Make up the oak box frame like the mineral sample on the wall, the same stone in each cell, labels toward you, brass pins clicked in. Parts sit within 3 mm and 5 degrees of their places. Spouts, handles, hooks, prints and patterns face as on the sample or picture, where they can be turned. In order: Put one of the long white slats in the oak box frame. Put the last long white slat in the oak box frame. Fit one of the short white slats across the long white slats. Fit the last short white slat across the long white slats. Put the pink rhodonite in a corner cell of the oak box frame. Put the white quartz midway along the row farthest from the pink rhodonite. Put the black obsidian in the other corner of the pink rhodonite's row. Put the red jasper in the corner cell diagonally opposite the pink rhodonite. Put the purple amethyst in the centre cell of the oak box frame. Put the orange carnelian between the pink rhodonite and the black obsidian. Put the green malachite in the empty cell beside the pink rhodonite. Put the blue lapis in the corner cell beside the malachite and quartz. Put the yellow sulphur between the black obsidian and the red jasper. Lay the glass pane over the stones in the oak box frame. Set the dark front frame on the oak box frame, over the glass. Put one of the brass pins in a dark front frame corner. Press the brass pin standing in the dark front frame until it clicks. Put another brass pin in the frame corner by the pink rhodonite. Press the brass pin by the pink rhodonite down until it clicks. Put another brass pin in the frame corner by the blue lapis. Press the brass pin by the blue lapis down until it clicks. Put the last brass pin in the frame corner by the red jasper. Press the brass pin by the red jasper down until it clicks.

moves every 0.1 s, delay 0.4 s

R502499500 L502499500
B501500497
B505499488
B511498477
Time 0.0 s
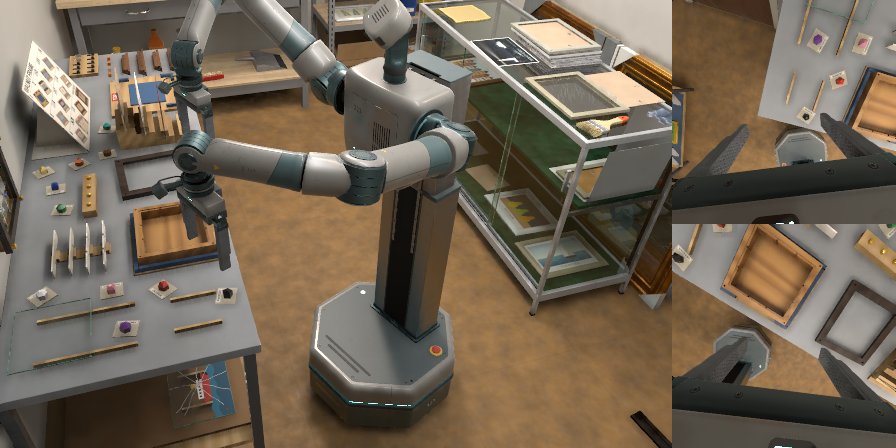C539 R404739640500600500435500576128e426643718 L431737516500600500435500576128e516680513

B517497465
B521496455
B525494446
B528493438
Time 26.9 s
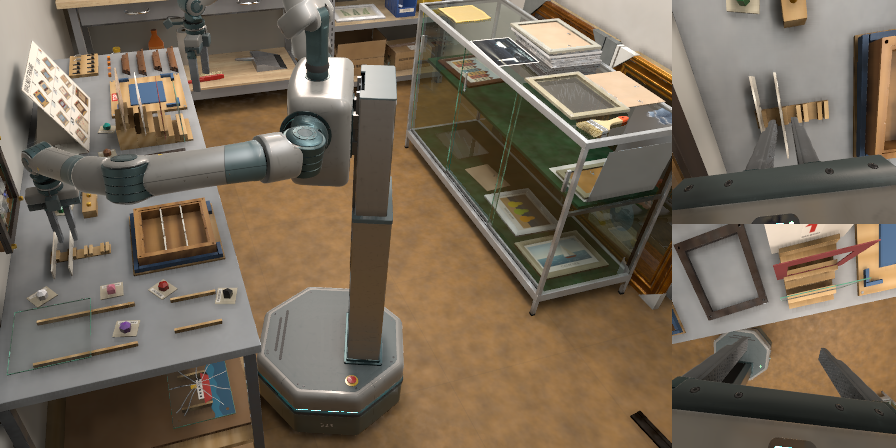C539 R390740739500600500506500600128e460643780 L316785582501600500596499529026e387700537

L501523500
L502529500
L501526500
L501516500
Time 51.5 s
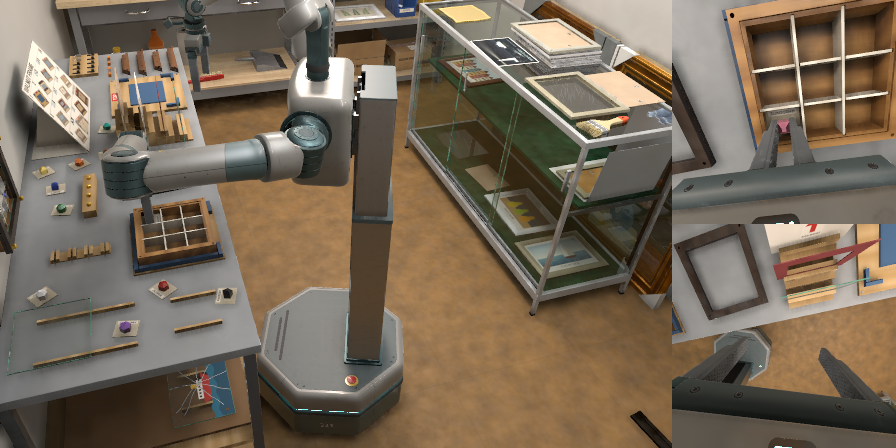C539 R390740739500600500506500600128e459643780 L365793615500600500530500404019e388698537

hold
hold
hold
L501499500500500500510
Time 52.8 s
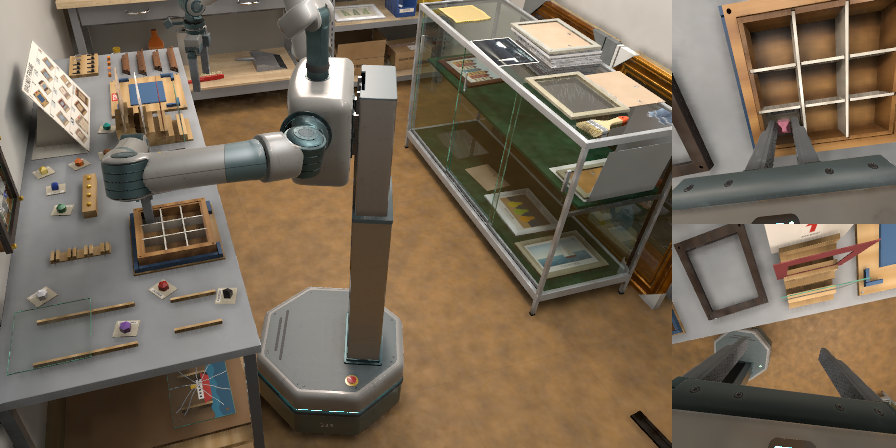C539 R390740739501600500506500600128e459643780 L365795615500600500530500404026e387699538

L466493451500460500500e514498476
L462499446500456500500e514501476
L461500445500455500500e512503480
L461500445500455500500
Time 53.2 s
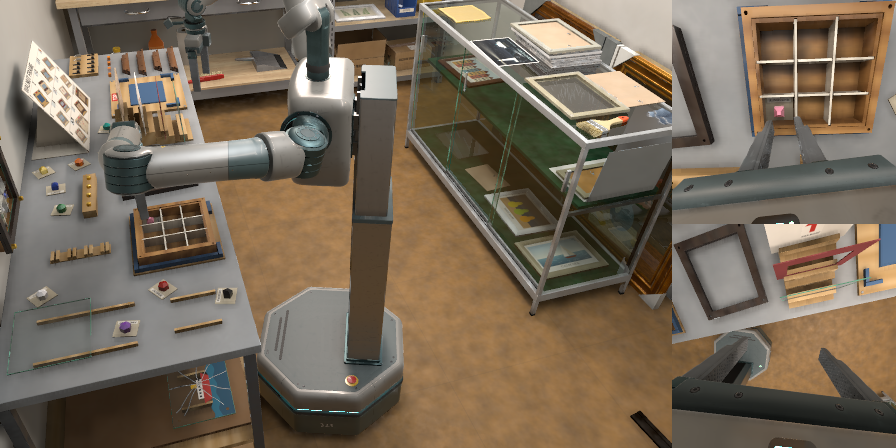C539 R390740740500600500506500600128e459643780 L361783610500600500544500410038e390692534

L462500445499455500500
L462500445499455501500
L462500446499455501500e503506494
L461499446499455501500e501504498
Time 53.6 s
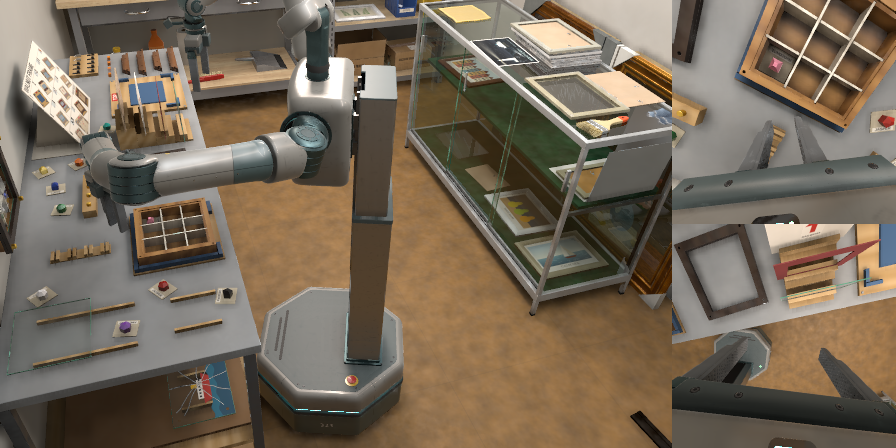C539 R390740739500600500506500600128e459643780 L348782591500600501584500446038e395692525

L461499446500455501500e497505502
L461499446500455501500e495507505
L462500446500455501500e490508510
L462500447499455500500
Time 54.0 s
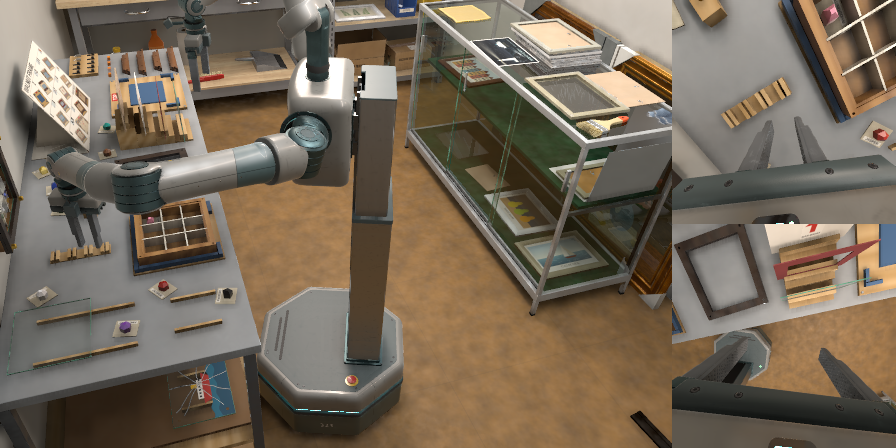C539 R390739739500600500506500600128e460643780 L334783572500600500600500499038e398694520

L467501454499461500500
L475504465499470501500
L485505478499482501500
hold
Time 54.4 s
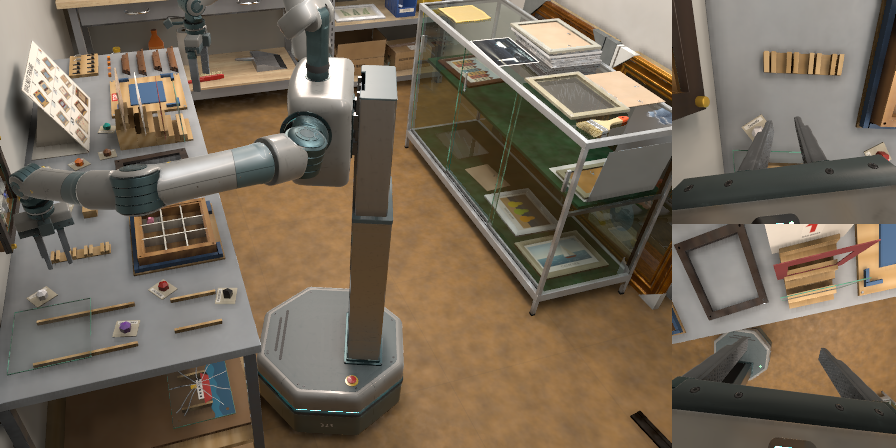C539 R390739739500600500506500600128e460643780 L319783552500600501585499553038e398696521

hold
hold
L501499501500500501500
hold
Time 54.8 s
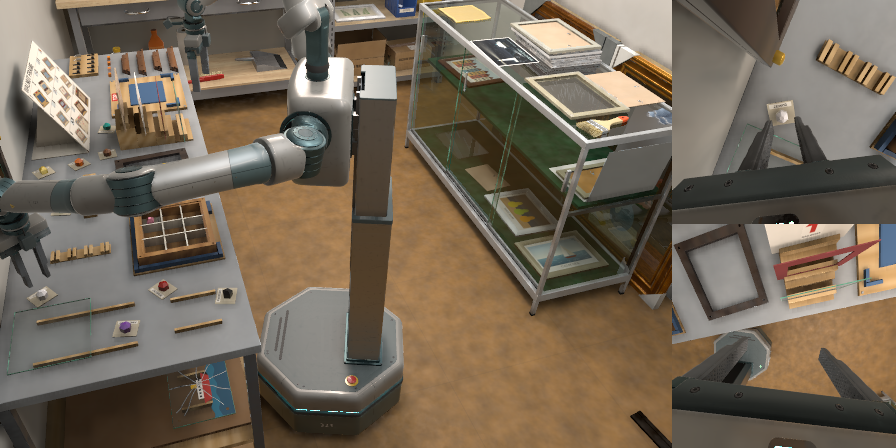C539 R390740739500600500506500600128e459643780 L311784540500600500562499579038e394700526

hold
L501509500
L501518500
L501527500
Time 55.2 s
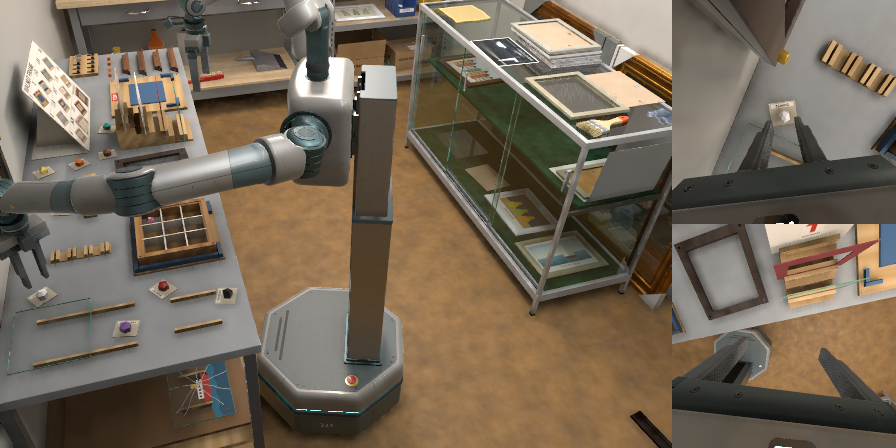C539 R390740739500600500506500600128e460643780 L310784540500600500561500579038e394700526

L501528500
L501526500
L501521500e495511508
L501512500e495507507
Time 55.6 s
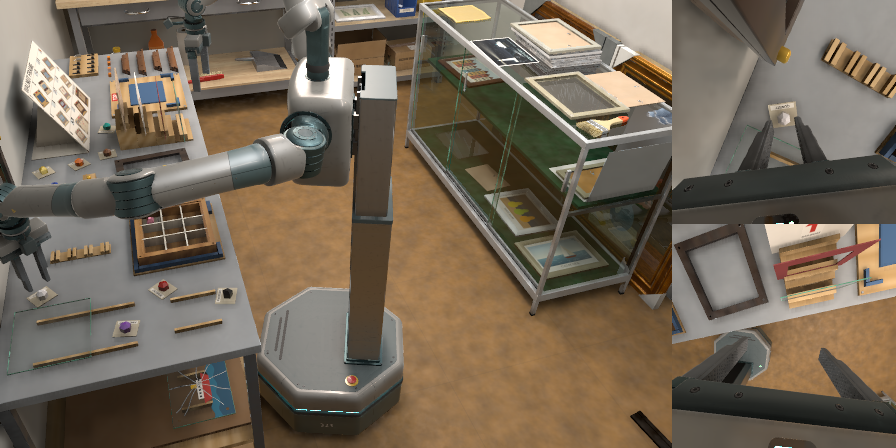C539 R390740739500600500506500600128e459643780 L310789540500600500561500579038e393702526

hold
hold
L502499500500500500462
hold
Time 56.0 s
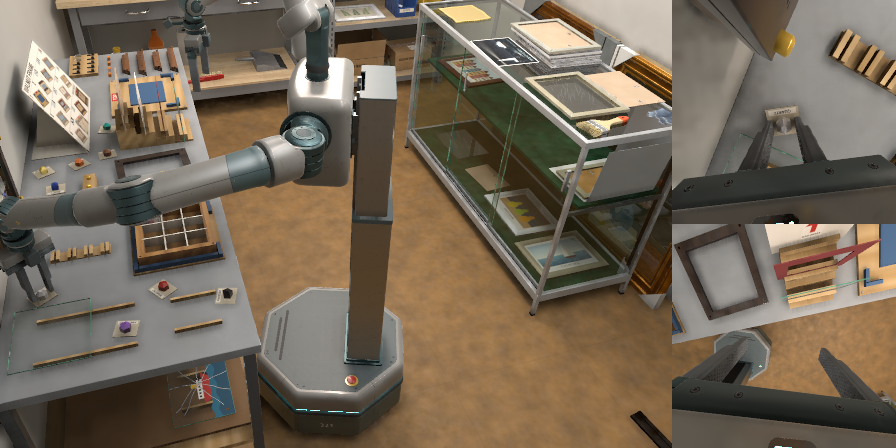C539 R390740739500600500506500600128e460643780 L310798540500600500561500579038e392707527

hold
hold
hold
hold
